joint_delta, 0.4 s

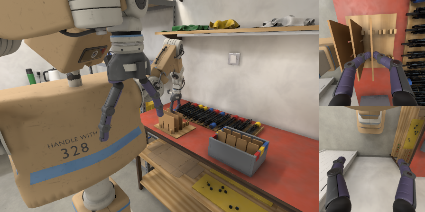R joints 154 -18 -138 56 69 96 -156, 282 33 1269, 0 0 -100, 0 100 0, 126, tips 0 -74 146, 0 74 147. L joints 29 129 -132 90 -1 30 -27, -201 670 931, -14 1 -99, 3 100 0, 1, tips 0 10 147, 0 -8 148. Torso joints 518. Base. Camera 577 -154 1447, -69 61 -39, 67 74 -4

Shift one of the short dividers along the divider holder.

R500500499501501500500500 L461534528512499531499499t500481489i500528483 B500500500
